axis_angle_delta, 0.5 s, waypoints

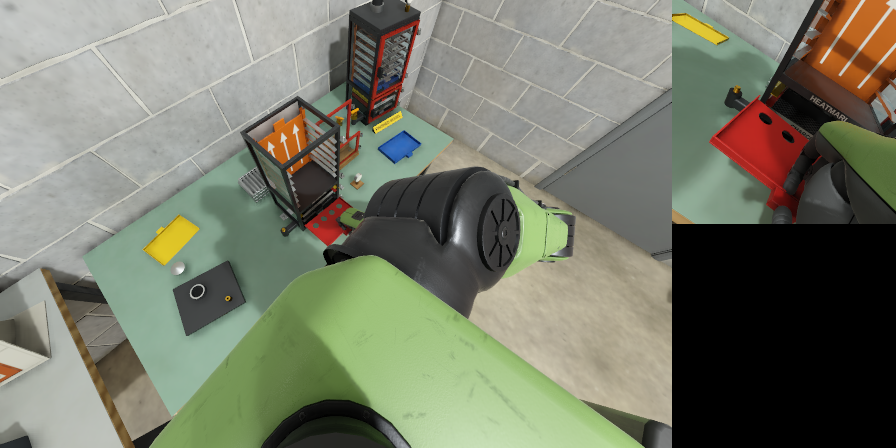R 248 -312 819, 7 6 -100, 100 -7 7, 5, tips 18 32 107, 18 60 109, 7 43 66, -10 38 59. Base. Head -52 65. Camera 89 -48 1538, 26 -33 -91, -78 -62 0

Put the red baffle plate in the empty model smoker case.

position: 1.3 -1.5 0.2; rotation: -0.94 0.19 0.30 7.0; gripper: 0.0; thumb: 0.2 1.7 -1.0; index: 0.4 -1.7 -1.1; middle: 0.0 0.0 0.0; ring: 0.0 0.0 0.0
base: 0.0 0.0 0.0
